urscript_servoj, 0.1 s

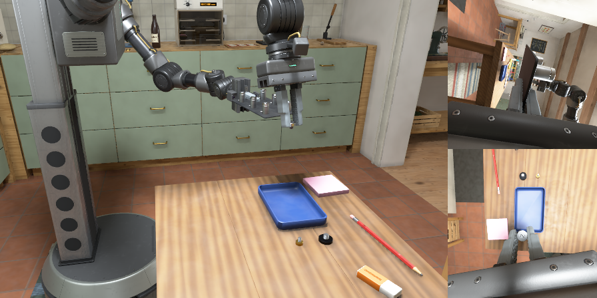R joints 115 63 -122 73 -81 -4 -6, 510 -670 175, 8 -29 -95, -97 -24 -1, 18. L joints 34 -12 -42 64 -32 1 -74, 548 -269 107, 27 -96 -1, 0 -1 100, 3. Torso joints 733. Camera 248 -1312 396, 17 91 -38, 98 -19 0
servoj([2.0004, 1.1036, -2.1326, 1.2768, -1.4170, -0.0767, -0.1042]) # right
rq_move(214) # right
servoj([0.5963, -0.2102, -0.7291, 1.1186, -0.5656, 0.0152, -1.2956]) # left
rq_move(248) # left
set_torso([0.733])

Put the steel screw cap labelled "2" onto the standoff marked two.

servoj([2.0299, 1.0786, -2.1320, 1.3929, -1.4142, -0.0707, -0.1307]) # right
rq_move(255) # right
servoj([0.5935, -0.2108, -0.7278, 1.1175, -0.5630, 0.0272, -1.2991]) # left
rq_move(255) # left
